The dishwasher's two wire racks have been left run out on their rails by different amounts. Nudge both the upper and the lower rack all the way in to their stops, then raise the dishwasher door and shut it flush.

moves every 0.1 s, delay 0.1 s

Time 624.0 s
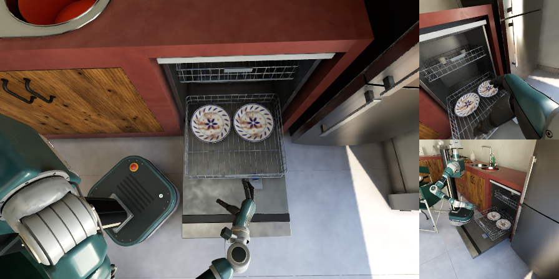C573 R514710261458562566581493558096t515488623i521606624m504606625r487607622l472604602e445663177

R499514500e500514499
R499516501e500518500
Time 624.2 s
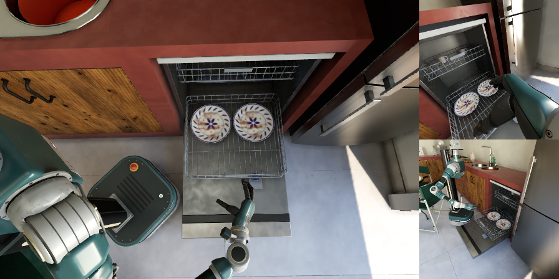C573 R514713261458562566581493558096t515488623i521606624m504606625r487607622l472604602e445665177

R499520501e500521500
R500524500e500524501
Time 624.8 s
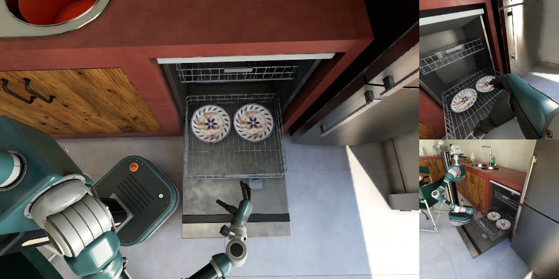C573 R514728261458562566581493558096t515488623i521606624m504606625r487607622l472604602e445679177

R500521500e500522500
R500521501e500522500
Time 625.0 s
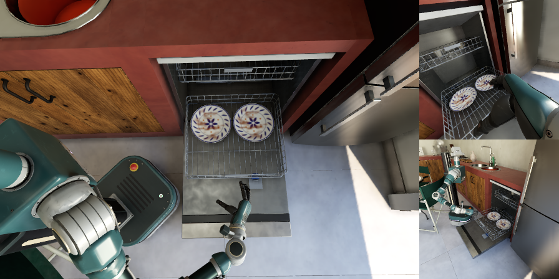C573 R514733261458562566581493558096t515488623i521606624m504606625r487607622l472604602e445683177

R500521501e500522501
R499520500e499521500
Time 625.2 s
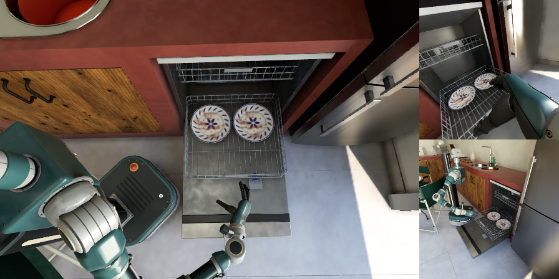C573 R514738261458562566581493558096t515488623i521606624m504606625r487607622l472604602e445690178

R499521500e499522500
R499522500e500523501
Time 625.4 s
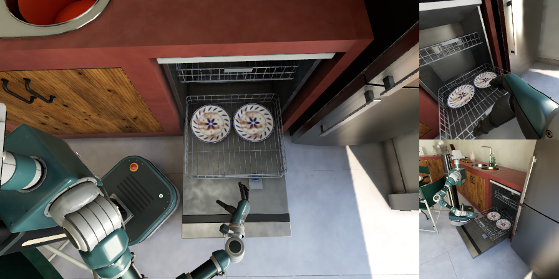C573 R514742261458562566581493558096t515488623i521606624m504606625r487607622l472604602e445693178

R500522501e500522501
R500520501e500521500
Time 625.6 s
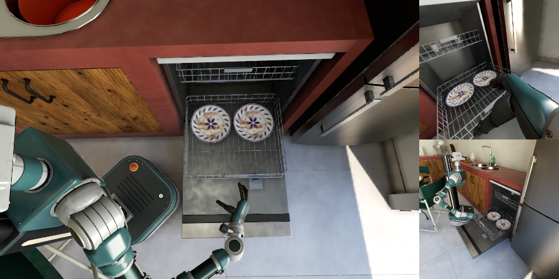C573 R514747261458562566581493558096t515488623i521606624m504606625r487607622l472604602e445697178

R500519500e500521499
R500521500e499522500
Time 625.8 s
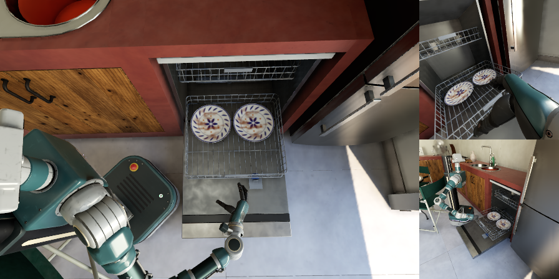C573 R514751261458562566581493558096t515488623i521606624m504606625r487607622l472604602e445702178

R499521500e499522500
R499521500e499522500
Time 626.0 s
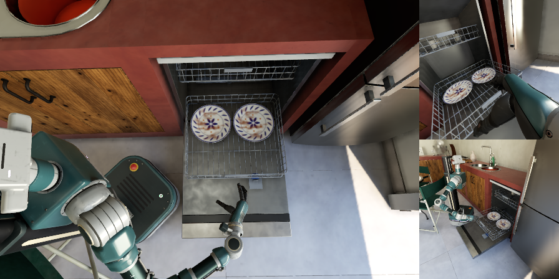C573 R514756261458562566581493558096t515488623i521606624m504606625r487607622l472604602e445706177

R500522500e500522501
R500521501e500521501
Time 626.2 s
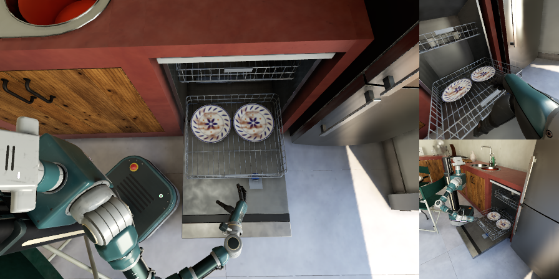C573 R514760261458562566581493558096t515488623i521606624m504606625r487607622l472604602e445711177

R499519501e500520500
R499519500e499521500
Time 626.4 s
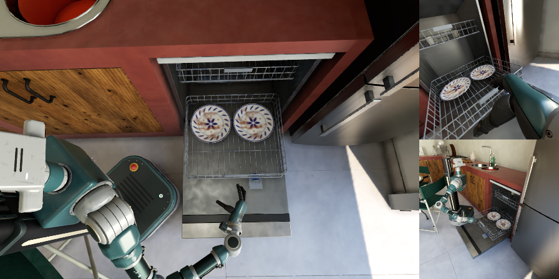C573 R514765261458562566581493558096t515488623i521606624m504606625r487607622l472604602e445716178

R500520500e499522500
R500521500e500522500
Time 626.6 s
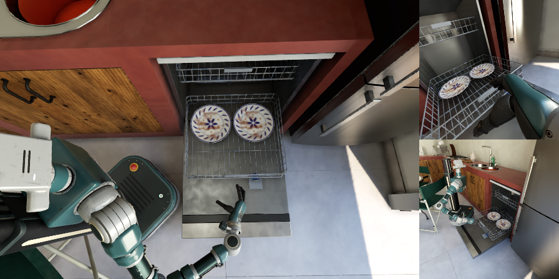C573 R514769261458562566581493558096t515488623i521606624m504606625r487607622l472604602e445720177

R500521500e500522500
R499521500e500522500
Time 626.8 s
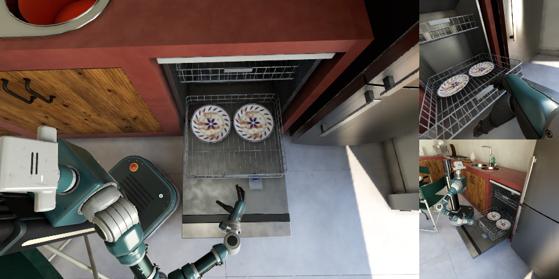C573 R514774261458562566581493558096t515488623i521606624m504606625r487607622l472604602e445724177

R500522501e500523501
R500522501e500523501
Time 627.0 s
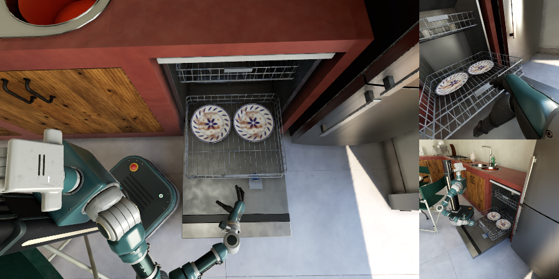C573 R514778261458562566581493558096t515488623i521606624m504606625r487607622l472604602e445729177

R500522500e499522500
R499521500e499521500
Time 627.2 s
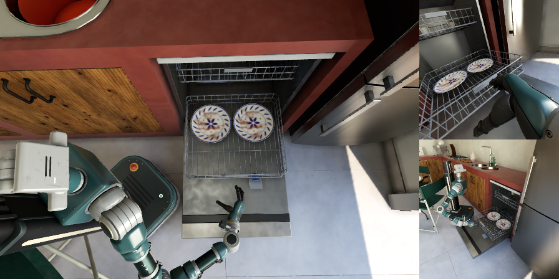C573 R514783261458562566581493558096t515488623i521606624m504606625r487607622l472604602e445734178

R499518500e499520500
R500515500e500518499
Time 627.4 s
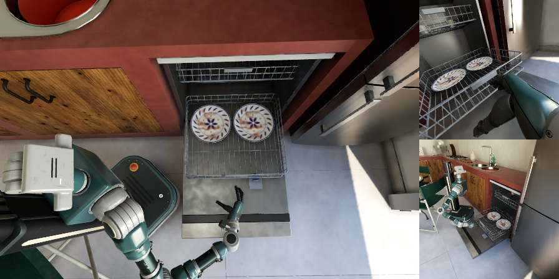C573 R514788261458562566581493558096t515488623i521606624m504606625r487607622l472604602e445738178

R500512500e500515498
R500508500e500510498
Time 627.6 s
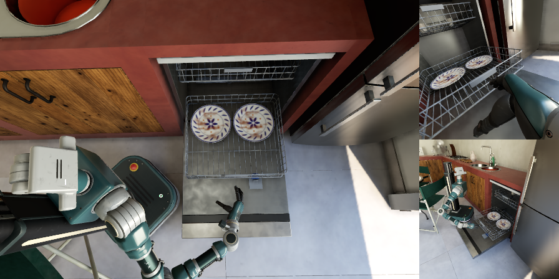C573 R514791261458562566581493558096t515488623i521606624m504606625r487607622l472604602e445742177

Re500505499
hold
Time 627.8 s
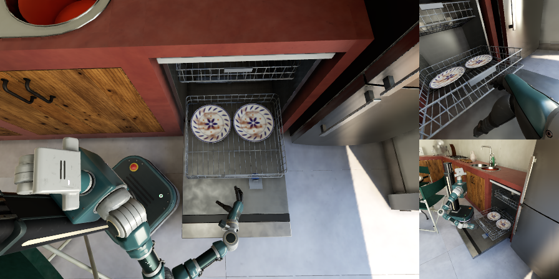C573 R514792261458562566581493558096t515488623i521606624m504606625r487607622l472604602e445744177

hold
R499501509
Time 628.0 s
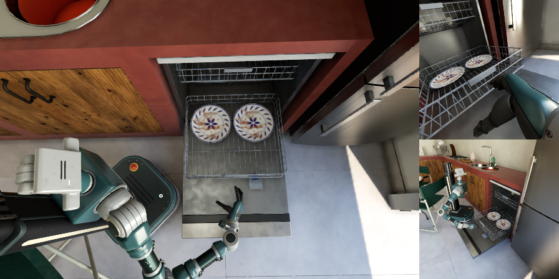C573 R514792261458562566581493558096t515488623i521606624m504606625r487607622l472604602e446745177

R499500518
R499500523
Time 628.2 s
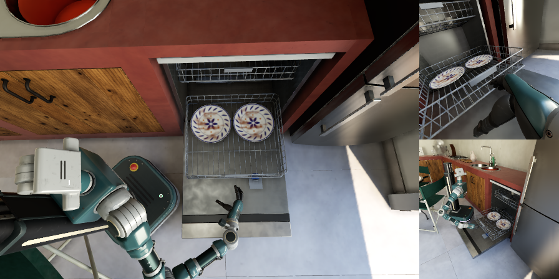C573 R514792264458562566581493558096t515488623i521606624m504606625r487607622l472604602e446745177

R500499524
R499500523
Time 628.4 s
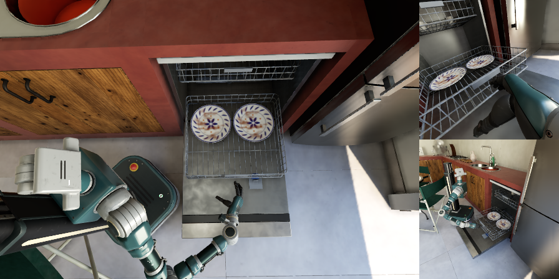C573 R514792268458562566581493558096t515488623i521606624m504606625r487607622l472604602e448746178

R499500522
R499500523
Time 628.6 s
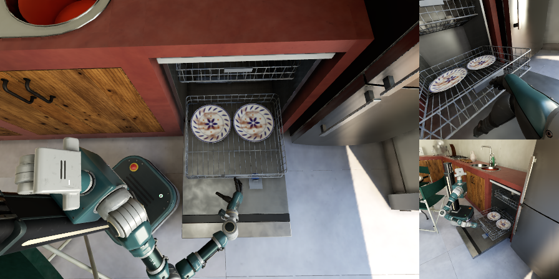C573 R514792273458562566581493558096t515488623i521605624m504606625r487607622l472604602e450746180

R498499528
R498499535
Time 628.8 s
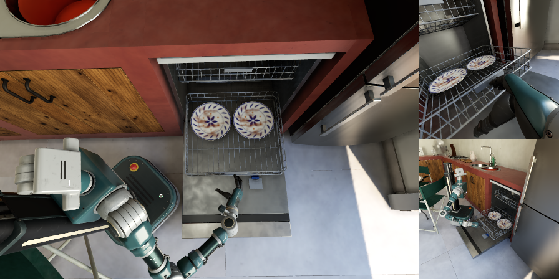C573 R514792278458562566581493558096t515488623i520605624m504606625r487607622l472604602e452747181

R498500540
R498500542e523503517
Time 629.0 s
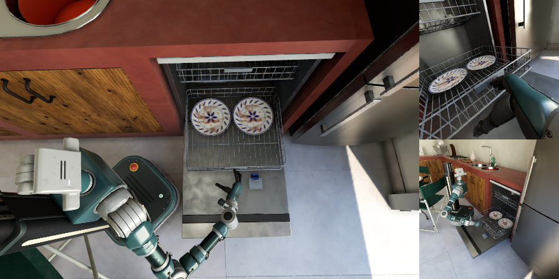C573 R513792285458562566581493558096t515488623i520605624m504606625r487607622l472604602e455748183

R498499543i502502500e523503519
R498499543
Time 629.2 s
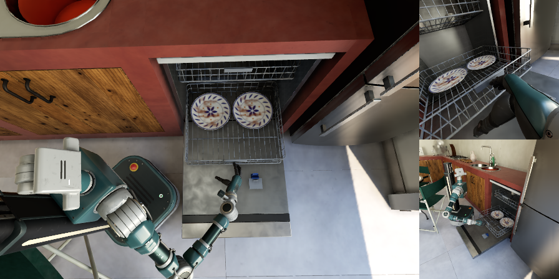C573 R513792294458562566581493558096t515488623i520605624m504606625r487607622l472604602e460748187

R498499543
R498499542
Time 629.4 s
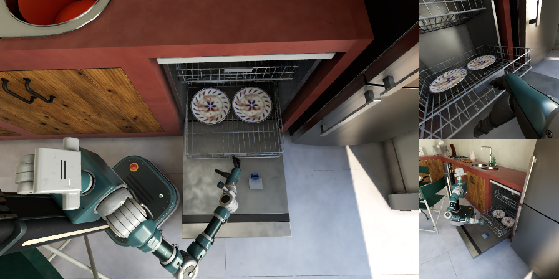C573 R513792303458562566581493558096t515488623i520605624m504606625r487607622l472604602e464749191

R498499542i503502499
R498499542
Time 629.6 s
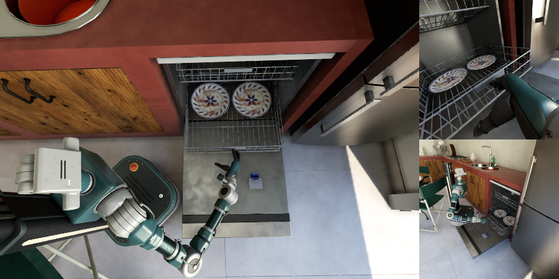C573 R513792312458562566581493558096t515488623i520605624m504606625r487607622l472604602e468751197

R498499542
R497499543i503504498
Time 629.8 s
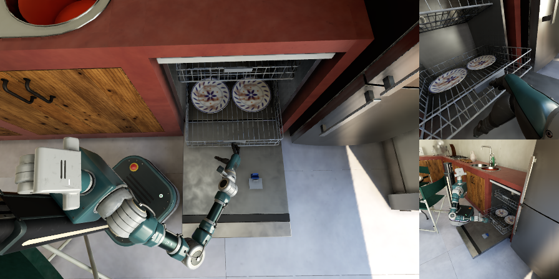C573 R513792321458562566581493558096t515488623i521603625m504606625r487607622l472604602e471754203

R497499543i503505498
R498498542i503506498
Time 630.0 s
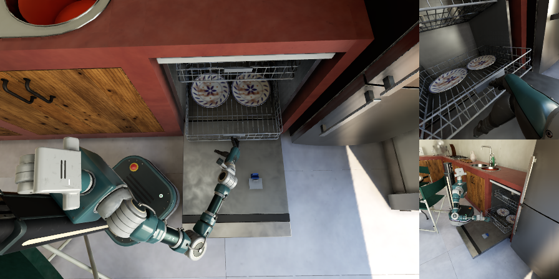C573 R513792330458562567582493558096t515488623i521603625m504606625r487607622l472604602e472756210

R498499542
R498499542i502507497
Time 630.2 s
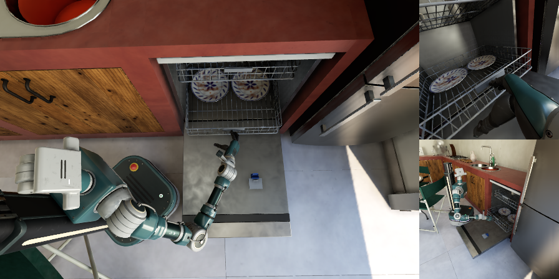C573 R513792338458562566581493558096t515488623i521603625m504606625r487607622l472604602e473759218

R498498542
R498498542
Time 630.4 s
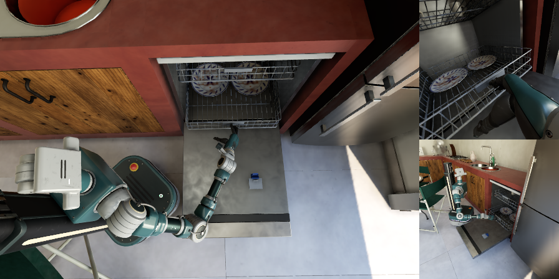C573 R512792347458562566581493558096t515488623i522605625m504606625r487607622l472604602e474761227

R498499542i502506498
R498499540500499499500
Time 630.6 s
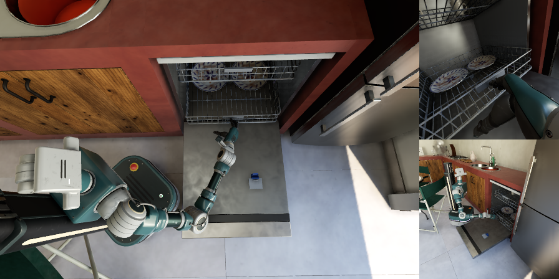C573 R512792356458562566582493558096t515488623i521605625m504606625r487607622l472604602e474762235

R499499536
R499499528
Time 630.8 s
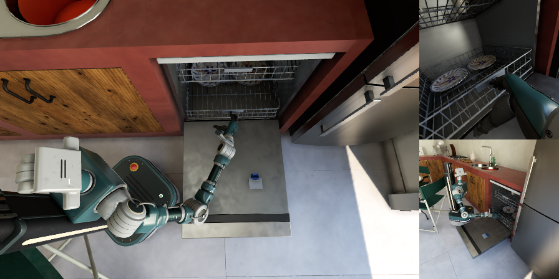C573 R512792366458562566581493558096t515488623i522608624m504606625r487607622l472604602e474762247

R499499521
R499499515i501502499
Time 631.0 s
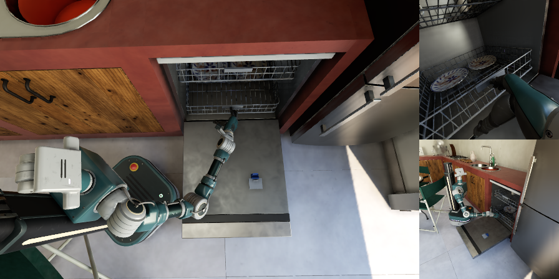C573 R512792370458562566581493558096t515488623i522609623m504606625r487607622l472604602e474762250

R499499511i500501499
R499500509
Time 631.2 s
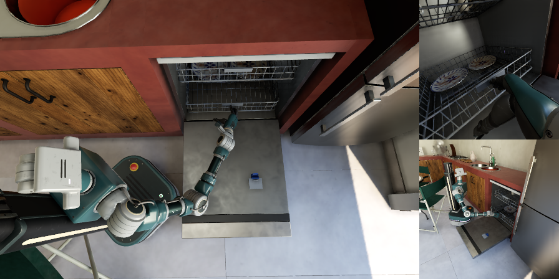C573 R512792373458562566581493558096t515488623i522608623m504606625r487607622l472604602e474761253

R499500508i500501500
R498500505
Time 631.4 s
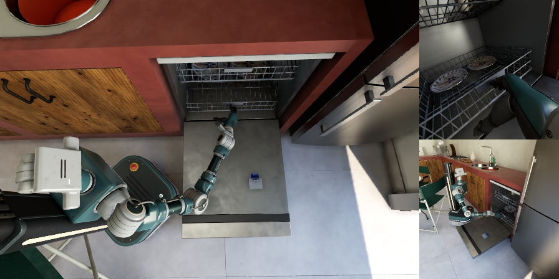C573 R512792374459562567581493558096t515488623i521605624m504606625r487607622l472604602e474761255

hold
Ri502505498
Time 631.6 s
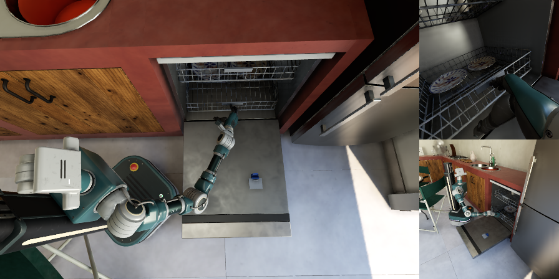C573 R513792375459562567582492557096t515488623i520604625m504606625r487607622l472604602e474761256

Ri503505498
R496501502499499501500i503506498
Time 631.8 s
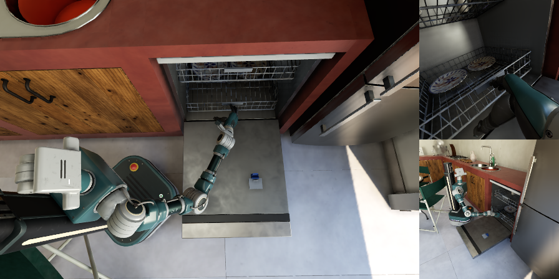C573 R513792375459562567582492557096t515488623i520604624m504606625r487607622l472604602e474761256

R496500495499500503500
R497499484499502507500i504505498
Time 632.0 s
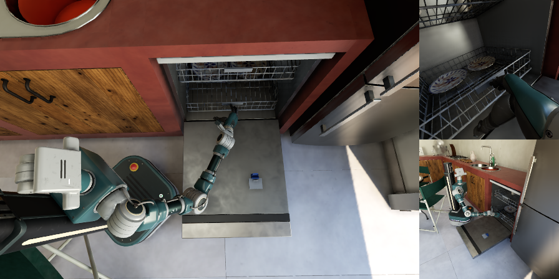C573 R512792375459562567582493556096t515488623i520606624m504606625r487607622l472604602e474761256

R501498469499505511500
R501498457498508514500i499498501
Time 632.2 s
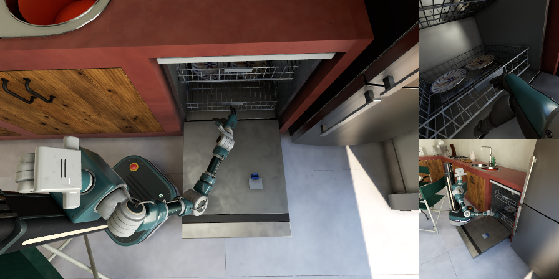C573 R511791369457559568584500554096t515488623i523609623m504606625r487607622l472604602e473763250

R502497450498509515500i498497501
R502496449498510515500
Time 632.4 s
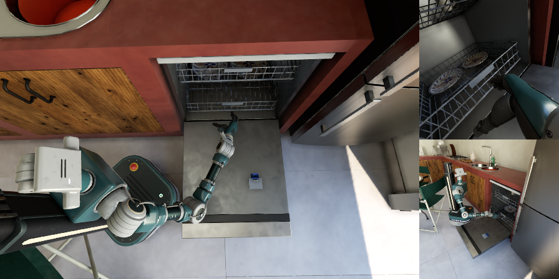C573 R512791361456556570587508549096t515488623i523609623m504606625r487607622l472604602e472764245

R502497448499510516500i499498501
R501498449499510516500
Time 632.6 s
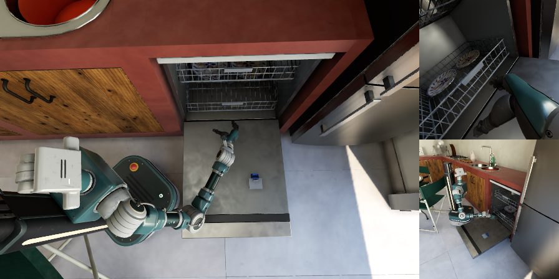C573 R512790350455552573589518542096t515488623i522606624m504606625r487607622l472604602e470765236

R502498449499510515500
R502498449499510514500
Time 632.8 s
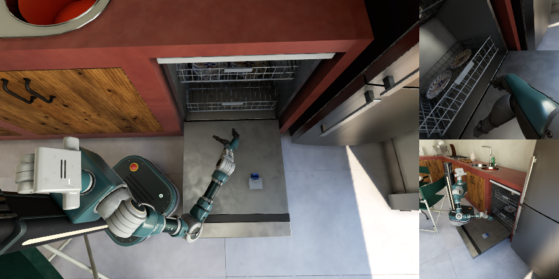C573 R513789339455547576589529535096t515488623i521606624m504606625r487607622l472604602e468765226

R503498448499510514500
R503499448499510513500
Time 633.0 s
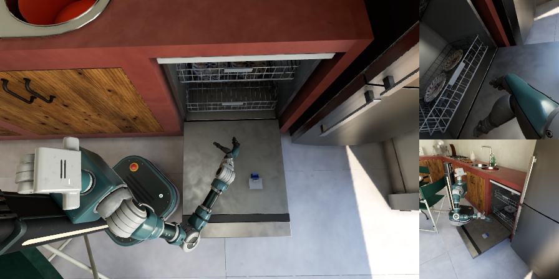C573 R513789328457543579588538528096t515488623i521606624m504606625r487607622l472604602e465764217

R503499448500510513500
R503499448500510512500
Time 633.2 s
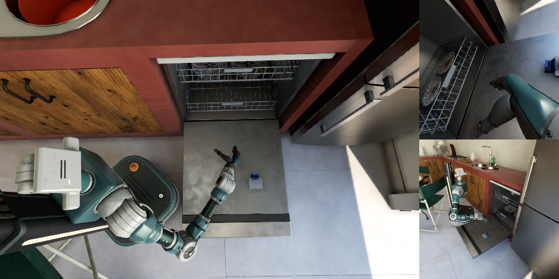C573 R514788317459539582586546521096t515488623i521606624m504606625r487607622l472604602e462762209

R504499447500510512500
R504500447500510511500
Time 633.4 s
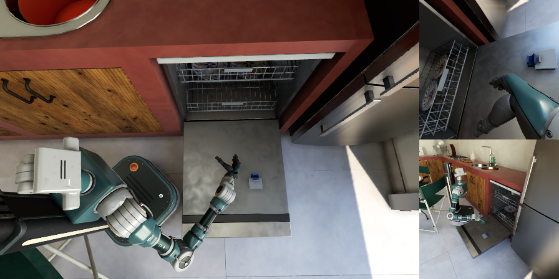C573 R515788306462536585583554514096t515488623i521606624m504606625r487607622l472604602e459759200

R504500447500510511500
R504501447500510510500
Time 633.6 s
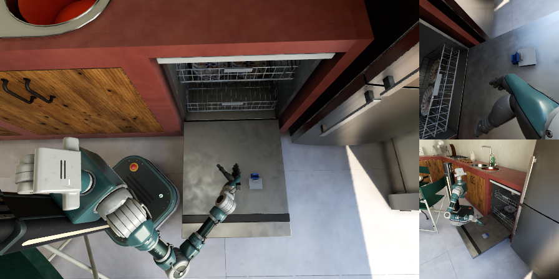C573 R516788295466533588579561508096t515488623i521606624m504606625r487607622l472604602e455756192

R504501447500510510500
R504501447501510510500
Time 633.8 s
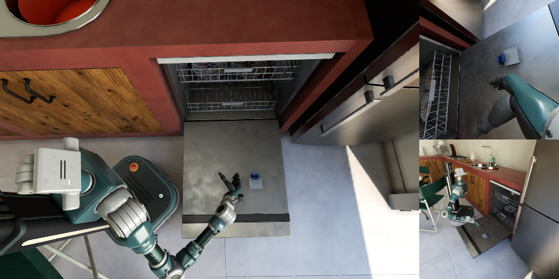C573 R517788284471530591575566502096t515488623i521606624m504606625r487607622l472604602e451752186

R504501447501510509500
R503502446501509509500
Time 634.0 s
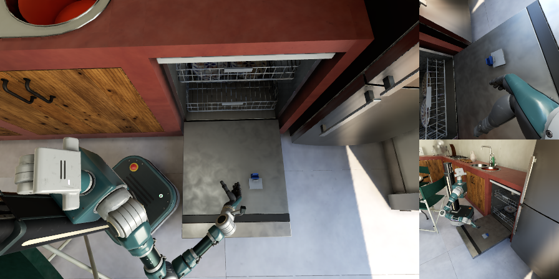C573 R518788273475527593570572497096t515488623i521606624m504606625r487607622l472604602e446749181

R503502446501509509500
R504502446501509508500
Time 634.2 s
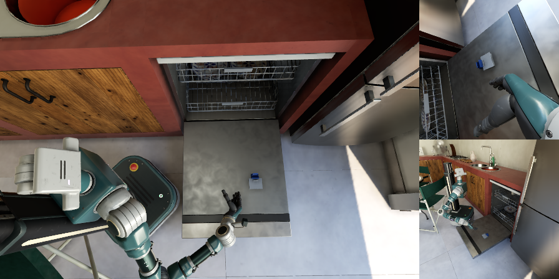C573 R519788261480525595564576493096t515488623i521606624m504606625r487607622l472604602e441747177

R504502446501509507500
R503502446501508507500
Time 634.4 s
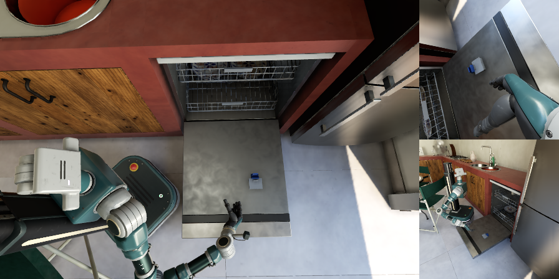C573 R520788249485523596559580490096t515488623i521606624m504606625r487607622l472604602e436745174

R503502446501508507500
R503502446501508507500
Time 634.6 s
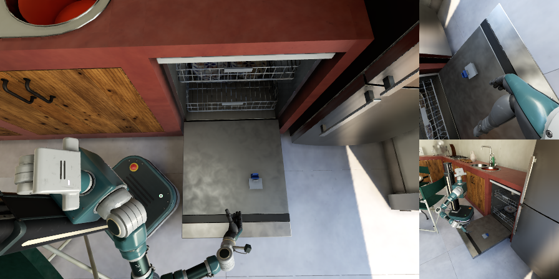C573 R521789238490522597554583487096t515488623i521606624m504606625r487607622l472604602e433743173

R503503446501508506500
R503504446501508506500
